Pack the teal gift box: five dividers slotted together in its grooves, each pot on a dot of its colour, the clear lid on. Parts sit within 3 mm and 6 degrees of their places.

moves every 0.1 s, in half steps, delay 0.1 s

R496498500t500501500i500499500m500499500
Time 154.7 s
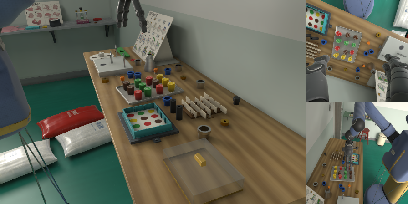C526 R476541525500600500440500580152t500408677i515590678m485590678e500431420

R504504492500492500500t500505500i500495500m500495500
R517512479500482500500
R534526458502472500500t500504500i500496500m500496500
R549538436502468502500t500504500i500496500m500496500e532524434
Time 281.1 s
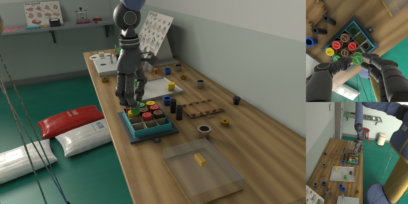C526 R482587430500600500457501410024t500475677i515522678m485523678e527451347

R498538502e500520500
R498526502e498514496
R496512500e498506492
R496504498e499502486
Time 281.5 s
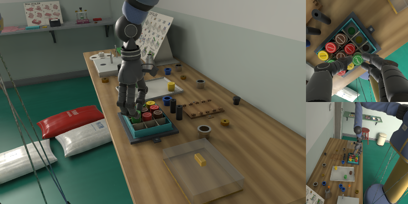C526 R482595430500600500457500410024t500475677i515522678m485523678e527456347

Re499498488
hold
hold
R496500502
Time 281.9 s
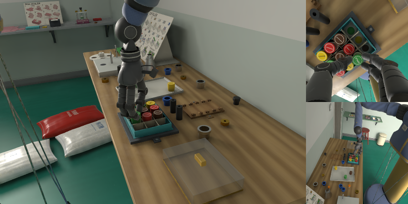C526 R482595430500600500457500410024t500475677i515522678m485523678e527456347

R496506502500502500500
R498510500
R498510500t500505498i500497499m500497499
Rt500502500i500499500m500499500
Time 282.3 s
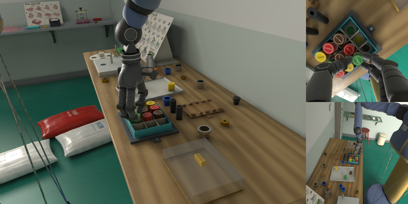C526 R482597430500600500456500410024t500475677i515522678m485523678e527457348

Rt500499500i500501500m500501500
Rt500498500i500502500m500502500
Rt500497500i500503500m500503500
Rt500498500i500502500m500502500
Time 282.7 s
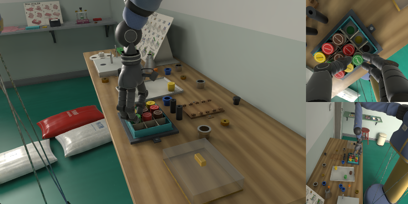C526 R482598430500600500456500410028t500474677i515524678m485524678e527458348

Rt500499500
hold
hold
R498474500
R498452506t500499500i500502500m500502500
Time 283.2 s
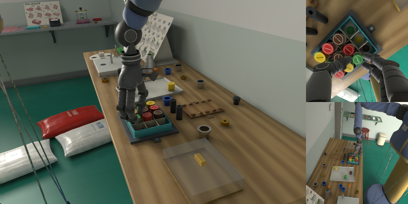C526 R482598430500600500456500410031t500472677i515526678m485526678e527458348

R497448528
R493458556500502500500t500499500e515478553
R496474584500504500500e524482585
R495490602498504500500
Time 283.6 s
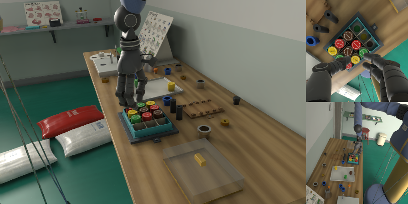C526 R482588438500600501456501410033t500471677i515527678m485528678e529453353

R494496606498504500500
R494496606500504500500
R493498604502504500500
R493498602502504500500e501502600
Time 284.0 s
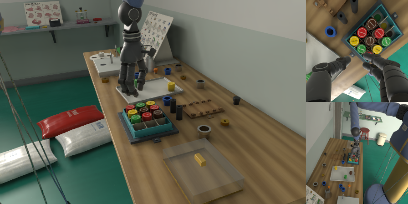C526 R481588461500600500453500412034t500471677i515527678m485528678e533453378

R493496604500504500500
R494496608500504498500
R492498606
R495498604502504500500
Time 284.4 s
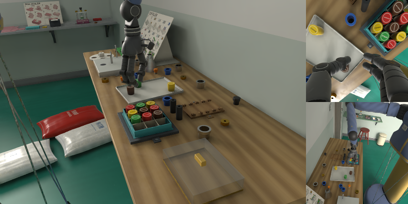C526 R480587484500600499450500413034t500471677i515527678m485528678e532453401

R495498604502504500500e486508583
R495498604502504498500e481504589
R494502606502504498500e480506585
R495510600502504500500
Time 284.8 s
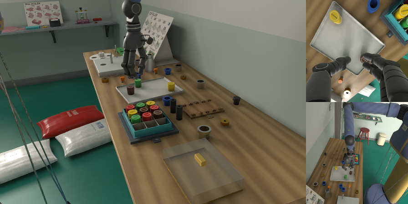C526 R479588507500600500448500415034t500471677i515527678m485528678e529454422

R494520570500504500500
R496526536
R497518512502502498500
hold
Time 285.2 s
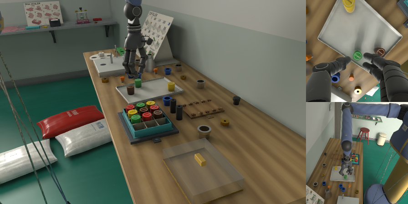C526 R478593520500600499446499416034t500471677i515527678m485528678e524458435

hold
hold
hold
R498510502
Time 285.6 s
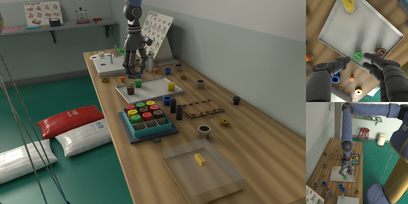C526 R478593520500600500445500416034t500471677i515527678m485528678e524459435

R498524500
R498530498
R498526500
R496518500
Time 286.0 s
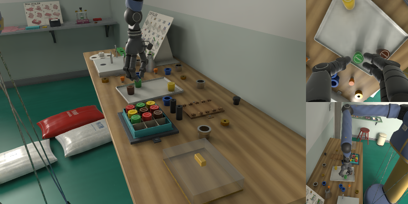C526 R479598519500600500445500416034t500471677i515527678m485528678e524462436

R496508502
R496502502
hold
Rt500505500i500495500m500495500
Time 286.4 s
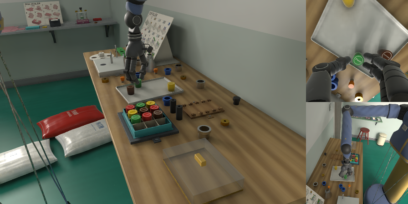C526 R479600520500600500445500416034t500471677i515527678m485528678e523464436

Rt500506500i500494500m500494500
Rt500506500i500494500m500494500
Rt500501500i500498500m500494500
Rt500503499i500497499m500497499
Rt500506497i500495498m500496498
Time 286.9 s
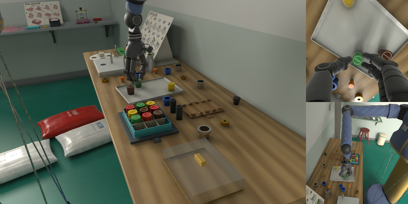C526 R479600520500600500445500416026t500475677i515523679m485523679e523464436

Ri500496498m500497498
Rt500507498i500495499m500496499
Ri500495499m500495499
hold
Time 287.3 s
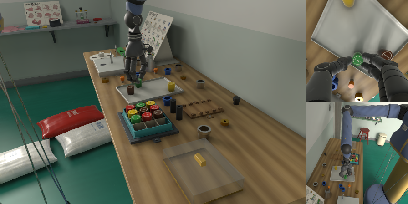C526 R479600520500600500445500416024t500476676i515523678m485523678e523464436

hold
R498482500
R498468500
R498452500
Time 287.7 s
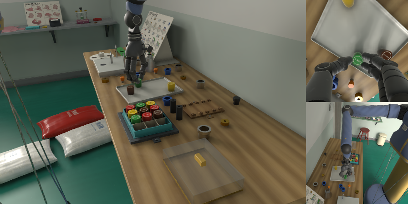C526 R479598520500600500445500416024t500476677i515523678m485523678e524462435

R498444496e506466492
R503440478e513458473
R510442454e519460451
R518460425e524470423
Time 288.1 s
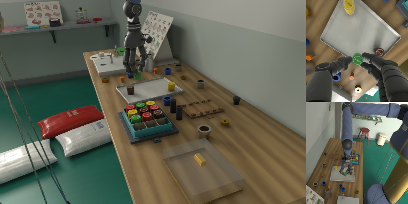C526 R479588518501600501445501416024t500476677i515523678m485523678e525456433

R523482405500502500500
R526496395
R525498397498502502500
R525496399e514494395
